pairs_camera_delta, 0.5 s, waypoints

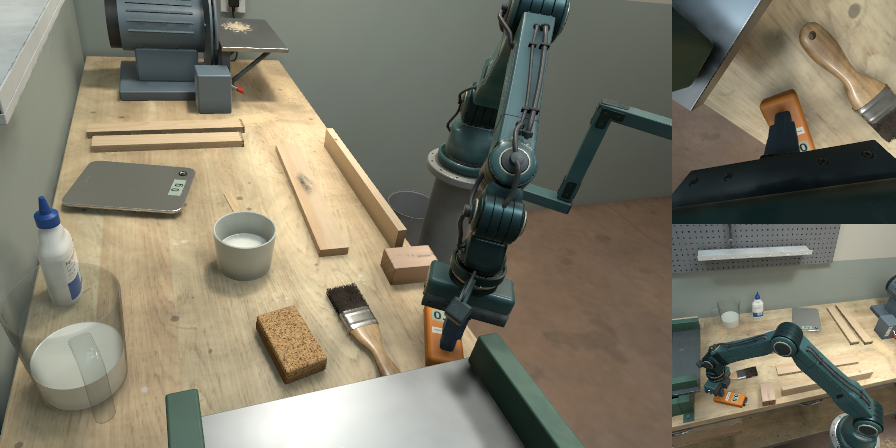R 164 170 688, -13 81 58, -96 -25 14, 0. Camera 554, 12 -81 -58

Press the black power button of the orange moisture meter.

position x=-11 y=-45 z=-14 rotation rx=+0.0 ry=+0.2 rz=+0.1 grip=+1
